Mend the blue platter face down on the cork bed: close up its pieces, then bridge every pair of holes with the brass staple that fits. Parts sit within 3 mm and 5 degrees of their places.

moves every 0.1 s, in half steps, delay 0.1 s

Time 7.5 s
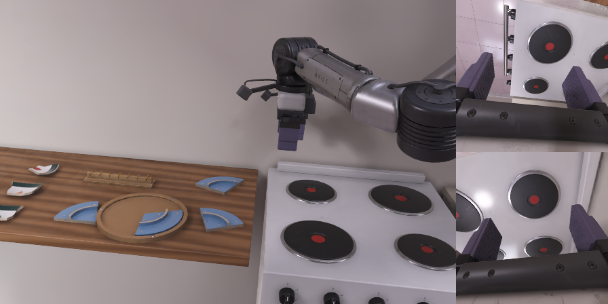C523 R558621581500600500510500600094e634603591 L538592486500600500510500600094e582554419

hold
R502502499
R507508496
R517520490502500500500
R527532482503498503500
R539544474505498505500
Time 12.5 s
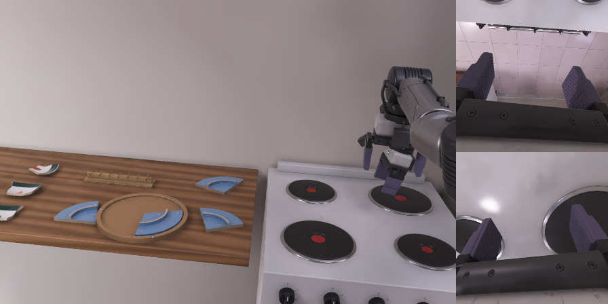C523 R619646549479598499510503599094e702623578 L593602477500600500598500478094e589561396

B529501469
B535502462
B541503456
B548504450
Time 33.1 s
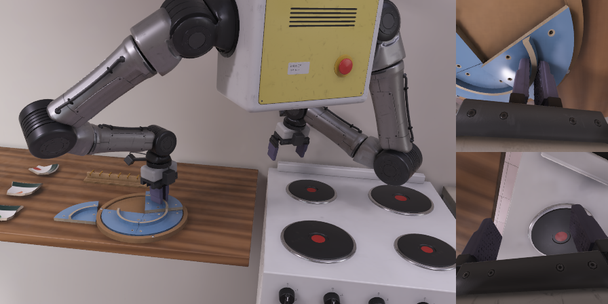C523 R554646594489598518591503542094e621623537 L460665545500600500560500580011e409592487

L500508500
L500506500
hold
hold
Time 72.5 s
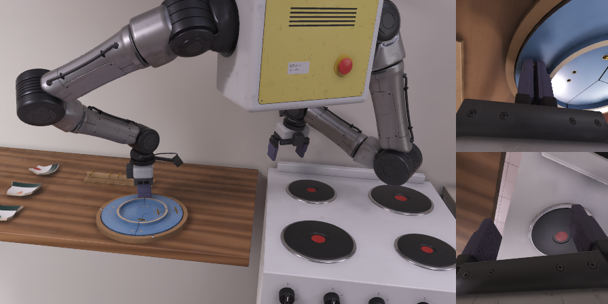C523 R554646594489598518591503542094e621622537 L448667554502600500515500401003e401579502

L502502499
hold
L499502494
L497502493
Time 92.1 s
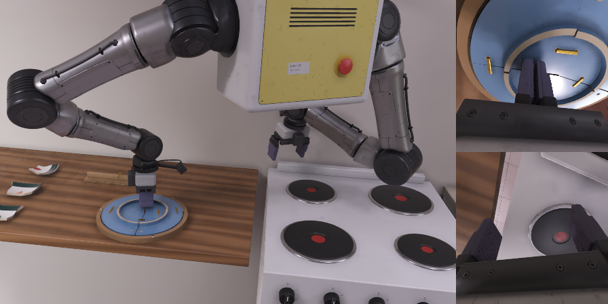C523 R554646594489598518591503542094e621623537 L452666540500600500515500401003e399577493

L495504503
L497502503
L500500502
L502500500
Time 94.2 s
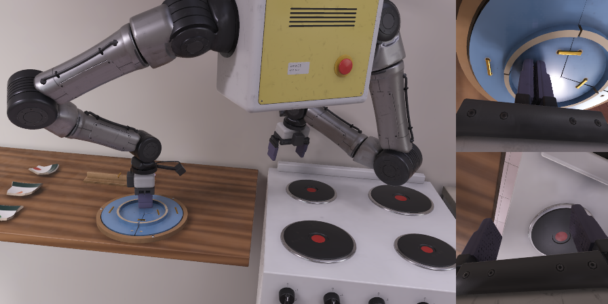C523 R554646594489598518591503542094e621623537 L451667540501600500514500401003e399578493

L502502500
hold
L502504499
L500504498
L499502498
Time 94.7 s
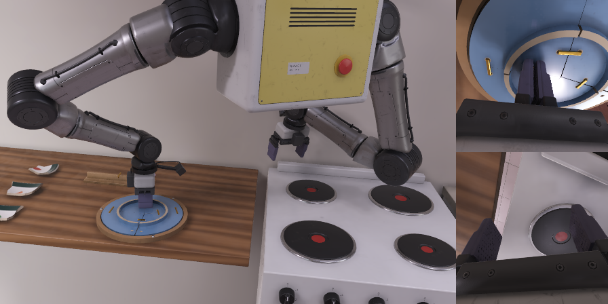C523 R554646594489598518591503542094e621623537 L451667540500600500514500401003e399578493

hold
L498502500
L498504501
hold
L499502504
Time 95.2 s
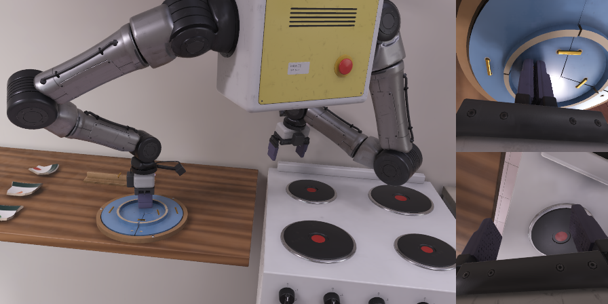C523 R554646594489598518591503542094e621623537 L451667540501600500514500401003e399578493

L501502504
hold
hold
L503502503
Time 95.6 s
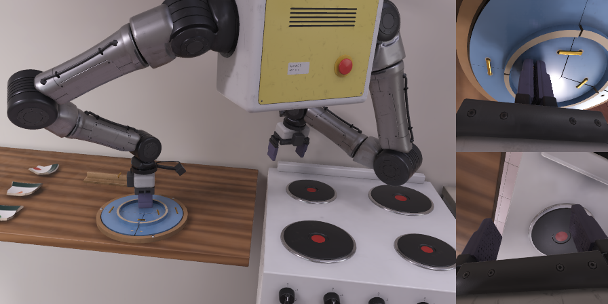C523 R554646594489598518591503542094e621623537 L451667541501600500514500401003e399578494

L506502501
hold
L504502499
L505502495
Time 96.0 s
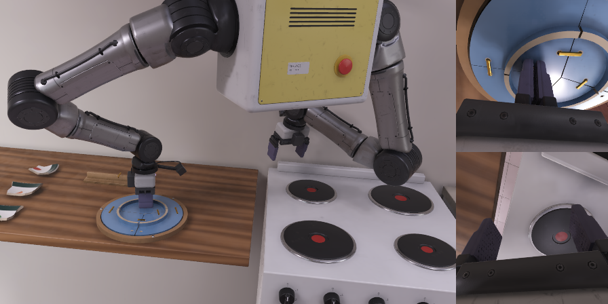C523 R554646594489598518591503542094e621623537 L451667541500600500514500401003e400578494

L503502495
L501504494
L497504493
L497504495
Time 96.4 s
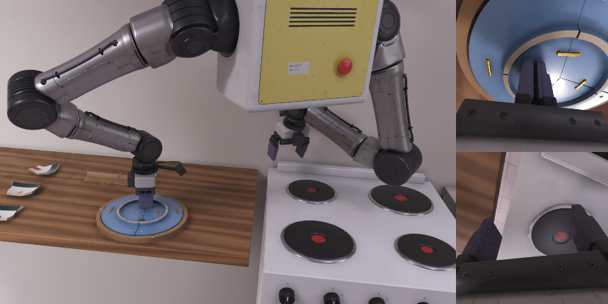C523 R554646594489598518591503542094e621623537 L451667540501600501514501401003e400578493

L493502494
L493504494
L491504496
L492504498
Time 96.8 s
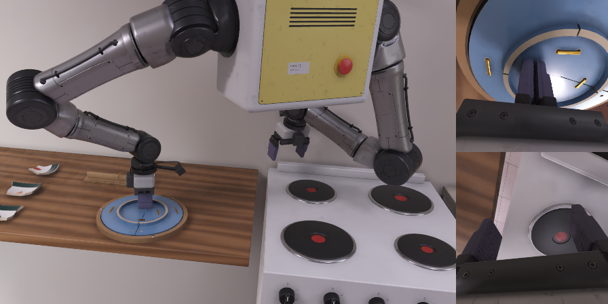C523 R554646594489598518591503542094e621623537 L451667540501600501514501401003e399577493

L492502500
L491502502
L493504504
L493502504
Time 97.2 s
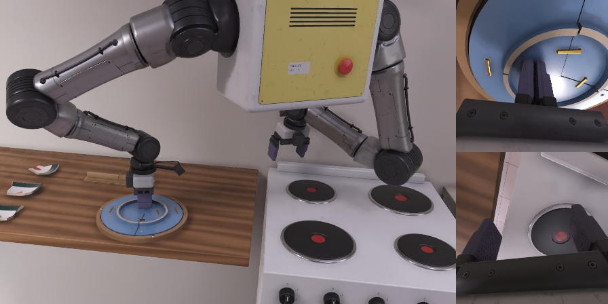C523 R554646594489598518591503542094e621623537 L451667540502600500514500401003e399577493

L494502507
L495502505
L497502503
L500502502
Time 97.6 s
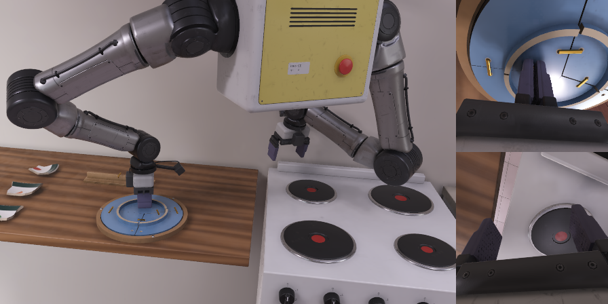C523 R554646594489598518591503542094e621623537 L450667541501600500514500401003e399577493

L500502500
L500500500500498500500
L502502499
hold
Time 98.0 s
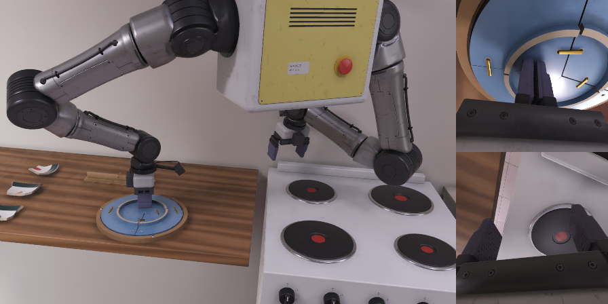C523 R554646594489598518591503542094e621623537 L450667541501600500515500401003e399578493

L500502500
L502502500
L503502503
hold
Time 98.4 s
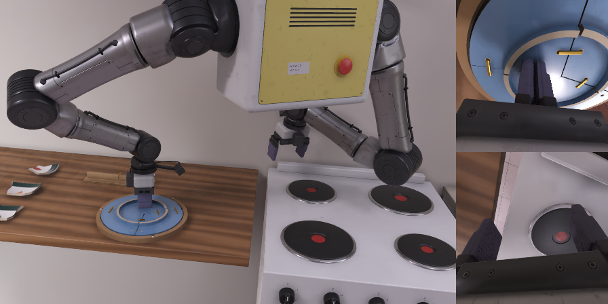C523 R554646594489598518591503542094e621623537 L451667541501600500515500401003e399578493

hold
L507502504
hold
L510502502
L506502499
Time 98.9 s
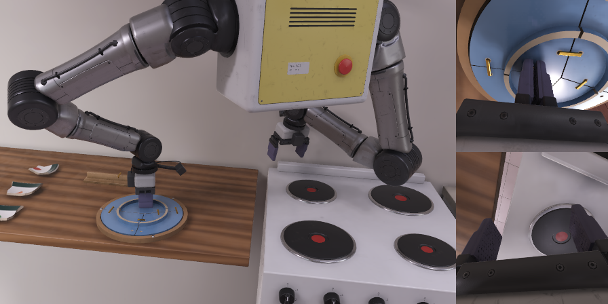C523 R554646594489598518591503542094e621623537 L451667541500600500515500401003e400578494

L507502497
L505502497
L505504495
L506504493
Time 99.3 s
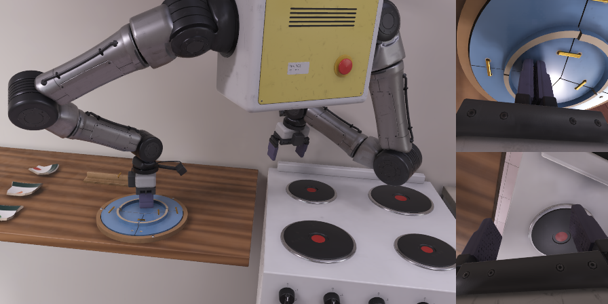C523 R554646594489598518591503542094e621623537 L452667541500600500515500401003e400578494

L504502491
hold
L504504491
hold
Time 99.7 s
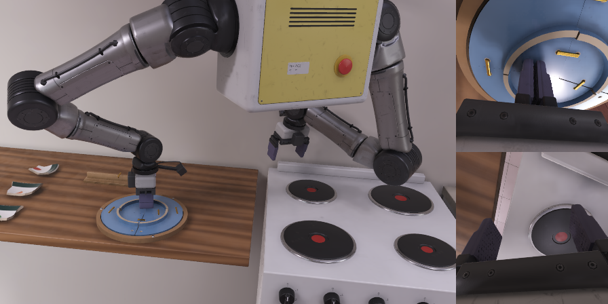C523 R554646594489598518591503542094e621623537 L452667540500600501515501401003e400578493

L501506494
L501506496500502498500
L501504496
L501504496502500500500
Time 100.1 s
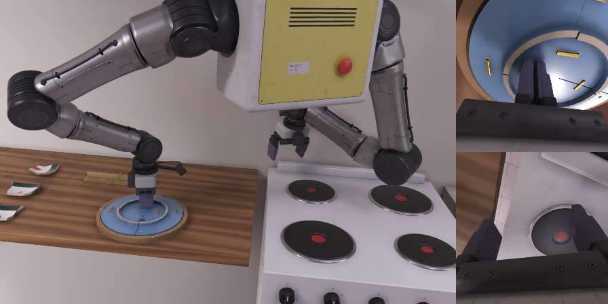C523 R554646594489598518591503542094e621623537 L452667540501600501515501401003e400578493

L500504498
hold
L500500498
hold
hold
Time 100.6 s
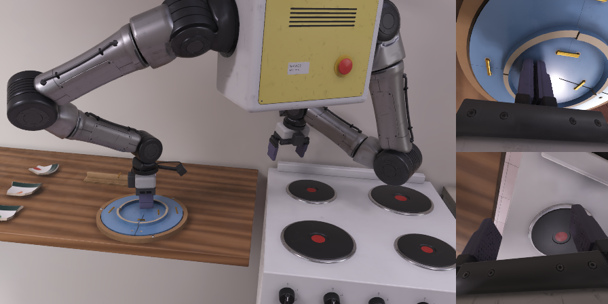C523 R554646594489598518591503542094e621623537 L452667540500600502515502401003e400578493

hold
hold
hold
hold
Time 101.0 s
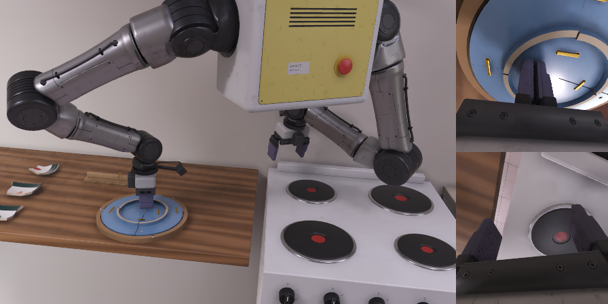C523 R554646594489598518591503542094e621623537 L452667540500600502515502401003e400578493

hold
hold
hold
hold
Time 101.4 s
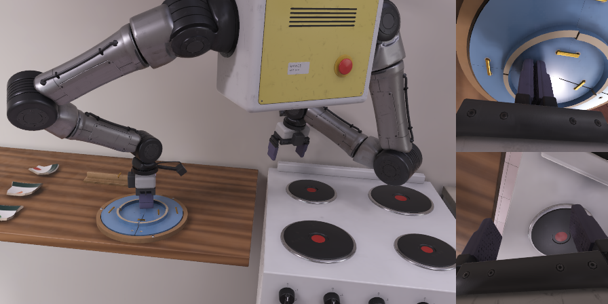C523 R554646594489598518591503542094e621623537 L452667540500600502515502401003e400578493

hold
L500500498500500500510
L500500498500500500507
hold
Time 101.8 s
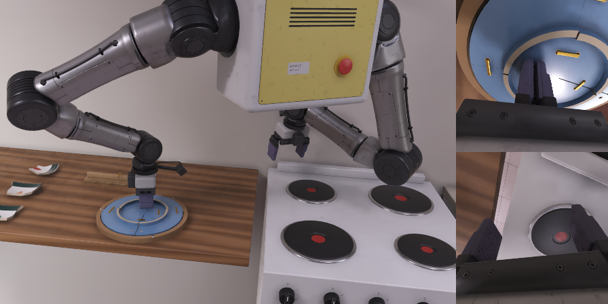C523 R554646594489598518591503542094e621623537 L452667540500600502515502401003e400578492

hold
hold
hold
hold
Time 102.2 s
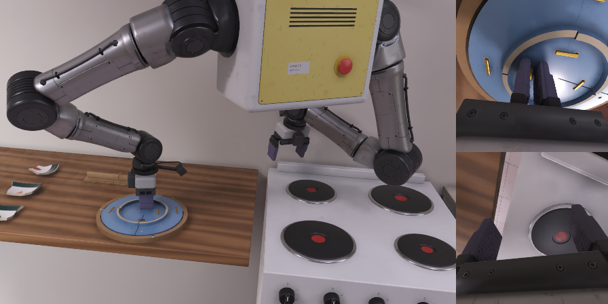C523 R554646594489598518591503542094e621623537 L452667540500600502515502401010e400578492

L500488502
L499474504498498501500
L487466520496484501500
L474466541496466501510
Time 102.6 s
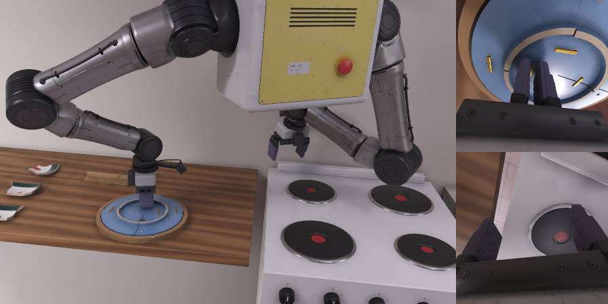C523 R554646594489598518591503542094e621623537 L452664540500600501515501401010e399577492

L458472566498444500500
L446482584500428500500
L439490595500420500500
L438494599500418500500
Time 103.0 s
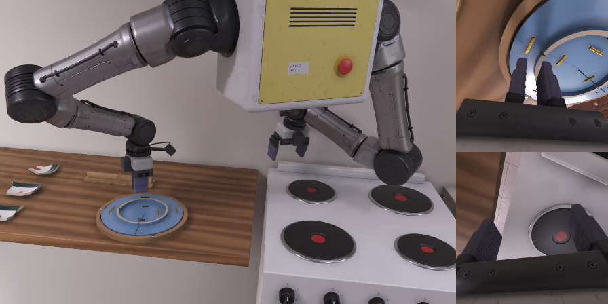C523 R554646594489598518591503542094e621623537 L444659552500600500550500413020e398575496

L438500600500416500500
L439506597500418500500e514516553
L445510586502428500500e517516551
L455514572501438502500
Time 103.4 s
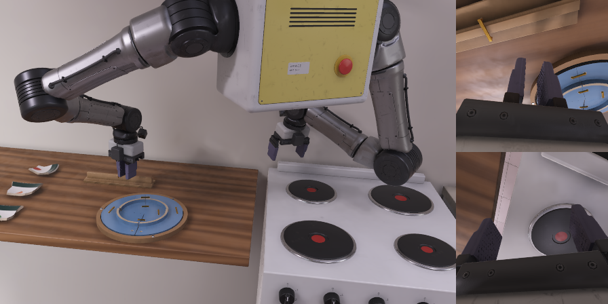C523 R554646594489598518591503542094e621623537 L431659573501600499590499456020e401578505

L468522548500456502500
L483526529500476500500
L491524512500490500500
L497518503
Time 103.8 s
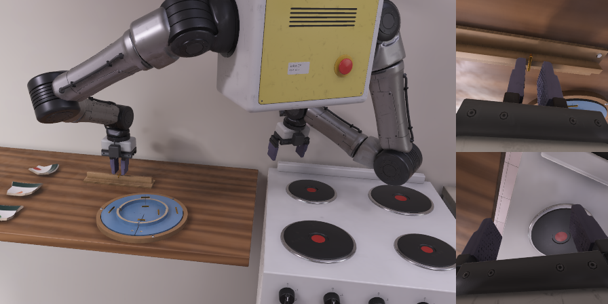C523 R554646594489598518591503542094e621623537 L423663584500600499599499489020e405582513

hold
hold
L500502500502500500480
hold
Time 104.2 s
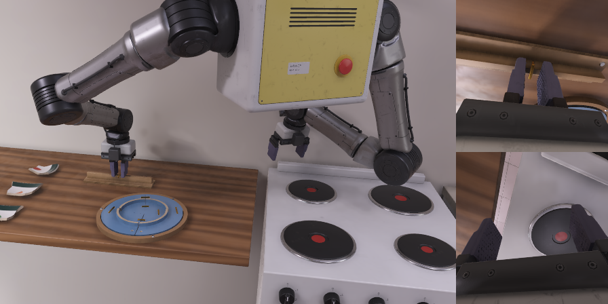C523 R554646594489598518591503542094e621623537 L423665585500600499599500490020e405583513

L500502500500500500500
hold
hold
hold
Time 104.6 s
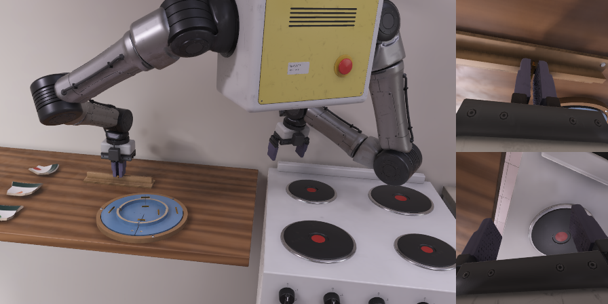C523 R554646594489598518591503542094e621623537 L423665585500600500600500490004e405583513

L502500499
L502488499
L501474494500504500500
L509468471500518500500
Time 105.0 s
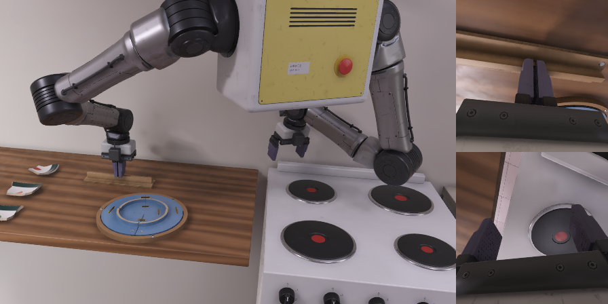C523 R554646594489598518591503542094e621623537 L423664585500600500600500490003e405583513

L520476439500536500500
L535484403500554500500
L541488384500566500500
L545492375498572500500e474462424
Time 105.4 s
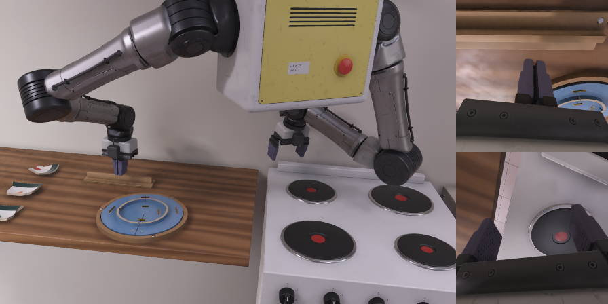C523 R554646594489598518591503542094e621623537 L427659573500600500594500467003e401578504

L546496373498574500500e479462430
L546498371498574500500
L547502369498574500500
L546504371500574498500
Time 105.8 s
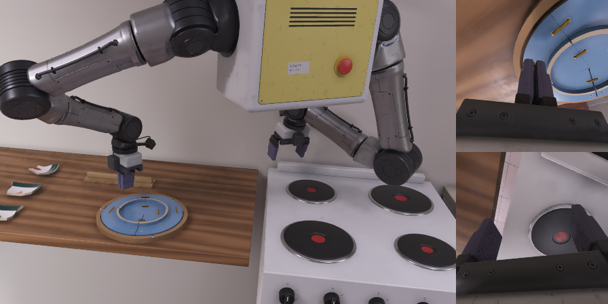C523 R554646594489598518591503542094e621623537 L437657547499600500565500424003e396571488

L546506373500574498500
L542508382500568500500
L538512398500560500500
L528514422498546500500
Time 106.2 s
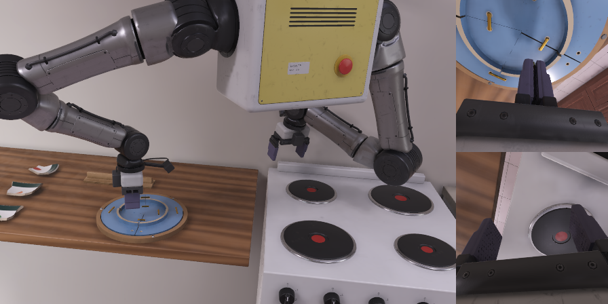C523 R554646594489598518591503542094e621623537 L446658521500600500518500402003e396566475

L519518447498530500500
L510518474500516500500
L504518491
L500510498
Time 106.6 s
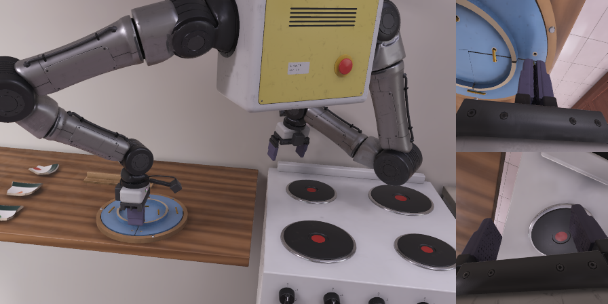C523 R554646594489598518591503542094e621623537 L451662508500600500493500400003e397566471

hold
hold
L498506501
L498510501500498500500
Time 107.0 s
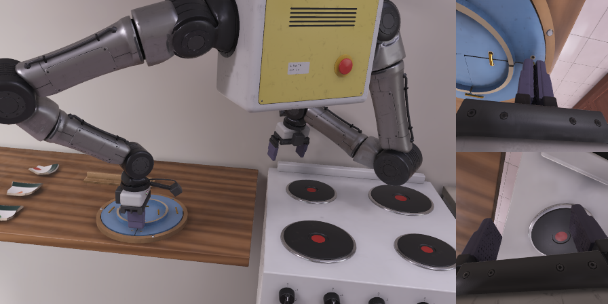C523 R554646594489598518591503542094e621623537 L451663508500600500493500400003e397567472

L500512502
L500512500
L500512500
L500512500
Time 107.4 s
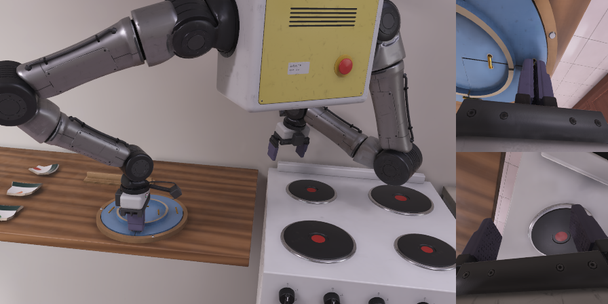C523 R554646594489598518591503542094e621623537 L450665508500600500494500400003e398568472

hold
hold
hold
hold
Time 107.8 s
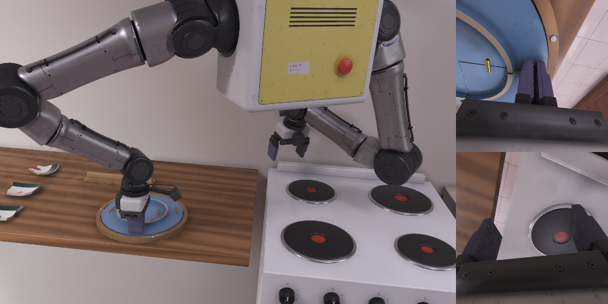C523 R554646594489598518591503542094e621623537 L450667508500600500494500400003e398569473

L500500500500500500510
L500500500500500500507
hold
hold
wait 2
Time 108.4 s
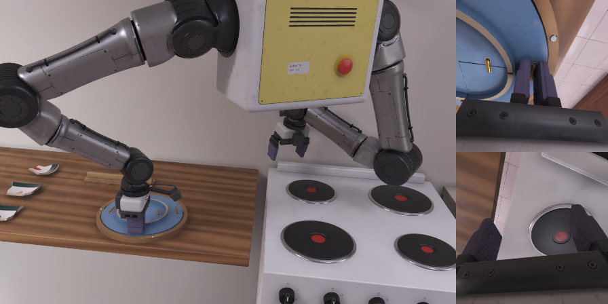C523 R554646594489598518591503542094e621623537 L450667508500600500494500400010e398569473

L500492500
L500478500
L496452499
L488422499
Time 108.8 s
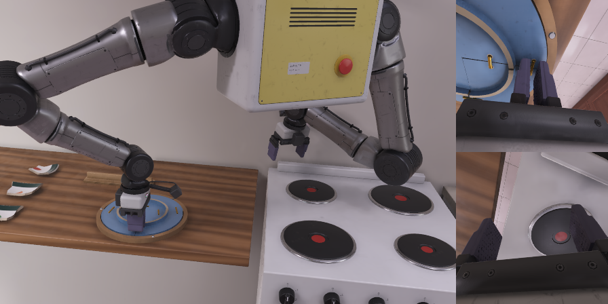C523 R554646594489598518591503542094e621623537 L451664508500600500494500400010e397568472

L468400497500500500540
L444394493500500500540
L422404492500500500540
L412428492500500500540
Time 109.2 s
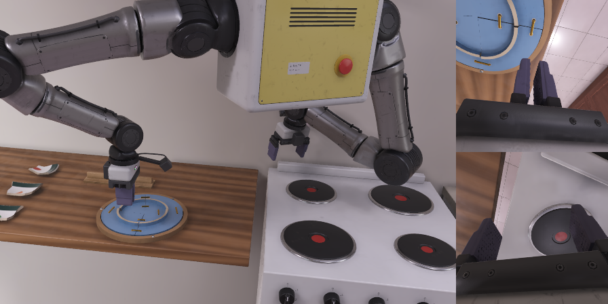C523 R554646594489598518591503542094e621623537 L442644508500600500494500400010e395552464

L420452492500500500540
L440474494500500500540
L466488496500500500540
L486496499500500500540
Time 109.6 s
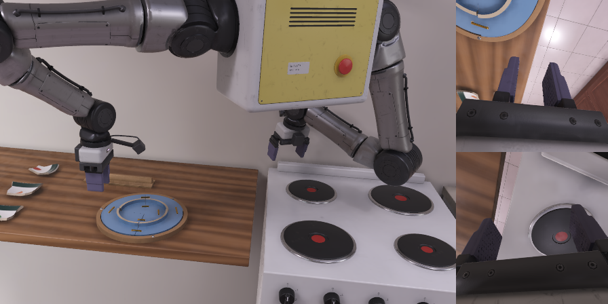C523 R554646594489598518591503542094e621623537 L428635506500600500494500400039e397535453

L498500500500500500540
L500502500500500500540
L500500500500500500533
L500500500
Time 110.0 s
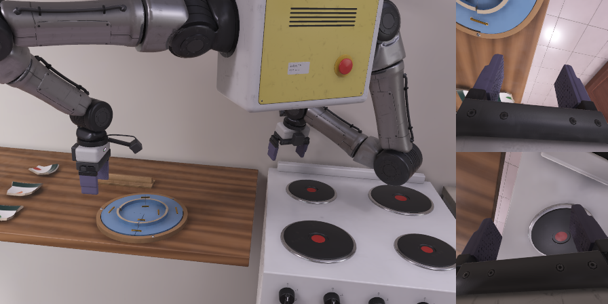C523 R554646594489598518591503542094e621623537 L427634506500600500494500400075e397534453

hold
hold
hold
L506502508500504500460
L516504520500508500460
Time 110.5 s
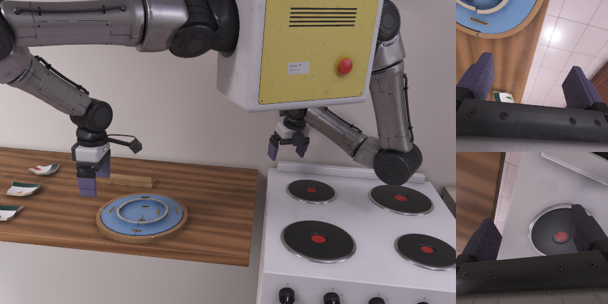C523 R554646594489598518591503542094e621623537 L427634506500600500494500400094e397534453

L530506538500514500460
L543510555500522500500
L557518573500530500460
L566524585500534500460e485594593
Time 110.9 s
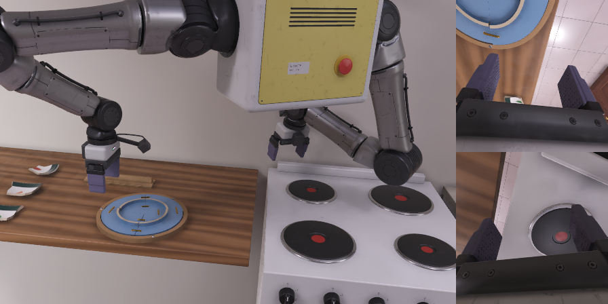C523 R554646594489598518591503542094e621623537 L432636513500600500484500401076e395541459

L571530591500536500463
L571534592500538500500
L570544586500536500500
L564554579500532500500
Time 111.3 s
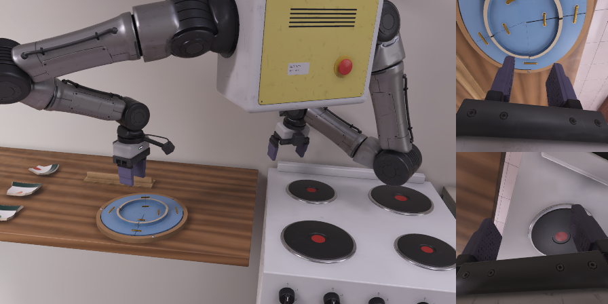C523 R554646594489598518591503542094e621623537 L447642531500600500459500409040e394561480

L551562563500526500500
L535562543500518500500
L519552523502510500500
L508536508
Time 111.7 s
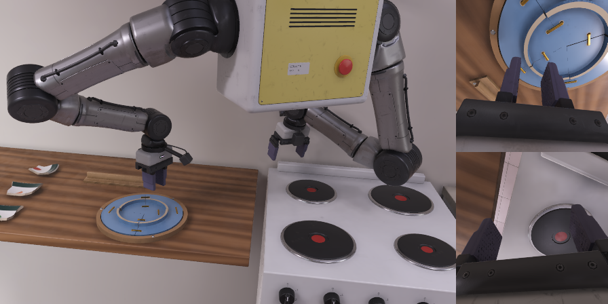C523 R554646594489598518591503542094e621623537 L458654545500600499442499418030e399577498

L502518500500502500500
hold
hold
hold
